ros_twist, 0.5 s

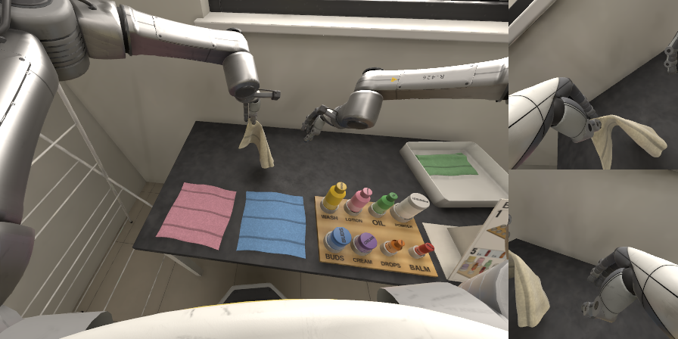R 646 -235 228, 9 38 -92, 98 -20 2, 38, tips 14 24 134, 25 77 135, 6 78 135, -11 79 131. L 679 -42 272, 0 0 -100, -99 17 0, 0, tips 18 -46 132, 18 -62 135, 6 -61 135, -11 -56 132. Base. Head -4 52. Camera 132 -7 693, 61 -4 -79, -7 -100 0

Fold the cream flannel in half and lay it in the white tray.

right_twist: {linear: {x: -0.022, y: -0.001, z: 0.021}, angular: {x: 0.28, y: -0.04, z: -0.14}}
right_gripper: {position: 0.044}
right_thumb: {thumb_x: -0.001, thumb_y: -0.007, thumb_z: -0.001}
right_index: {index_x: -0.001, index_y: 0.008, index_z: 0.000}
right_middle: {middle_x: 0.000, middle_y: 0.005, middle_z: -0.001}
right_ring: {ring_x: -0.001, ring_y: 0.006, ring_z: 0.000}
left_twist: {linear: {x: 0.013, y: 0.008, z: 0.044}, angular: {x: 0.00, y: -0.01, z: -0.19}}
left_gripper: {position: 0.000}
left_thumb: {thumb_x: 0.000, thumb_y: 0.000, thumb_z: 0.002}
left_index: {index_x: 0.000, index_y: 0.000, index_z: 0.000}
left_middle: {middle_x: 0.000, middle_y: 0.002, middle_z: -0.001}
left_ring: {ring_x: 0.000, ring_y: 0.002, ring_z: 0.000}
cmd_vel: {linear: {x: 0.000, y: 0.000}, angular: {z: 0.000}}
head: {pan: 0.00, tilt: 0.00}
